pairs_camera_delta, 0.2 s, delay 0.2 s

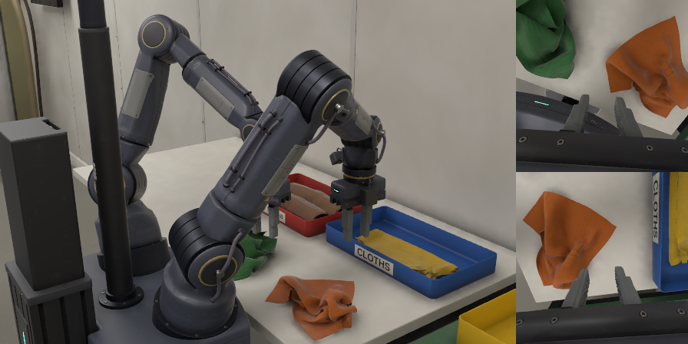R 209 129 1301, 1 95 32, 87 -17 47, 35. L 15 126 1335, 4 95 31, 79 16 -59, 35. Base. Camera 1504, -2 -94 -33

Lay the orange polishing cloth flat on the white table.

R: position x=+2 y=+18 z=+19 rotation rx=-0.3 ry=-14.1 rz=-4.7 | L: position x=+7 y=+29 z=-10 rotation rx=-0.2 ry=-4.6 rz=-1.6
